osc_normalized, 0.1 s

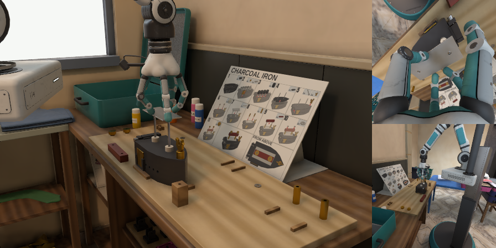R 428 164 200, 1 1 -100, 92 40 1, 47, tips 0 -31 145, 89 -29 145, 16 27 146, -16 27 145, -96 -31 143. Base. Camera 398 -746 428, 10 95 -29, 99 -10 -1

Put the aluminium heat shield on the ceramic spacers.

[-0.001, 0.000, -0.010, 0.000, 0.000, 0.000, 0.60, 0.000, 0.000, 0.000, 0.000, 0.000, 0.000, 0.000, 0.000, 0.000, 0.000, 0.000, 0.000, 0.000, 0.000, 0.000, 0.000, 0.000, 0.000]
